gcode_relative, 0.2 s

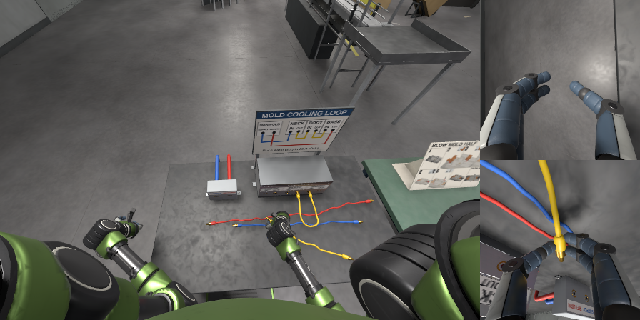R 342 -180 69, 22 12 -97, -73 68 -8, 11, tips 0 -14 144, 12 14 147, -12 14 147. L 358 500 141, 47 47 -75, -11 -81 -58, 30, tips 0 24 145, 12 -23 147, -12 -23 147. Base. Camera 103 -4 977, 57 -3 -82, -6 -100 0

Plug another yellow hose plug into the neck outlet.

T1 G91 G1 X13.0 Y-7.6 Z2.9 A1.3 B0.2 C-8.3 S0.1
T2 G91 G1 X0.0 Y0.0 Z0.0 A0.0 B0.0 C0.0 S29.9
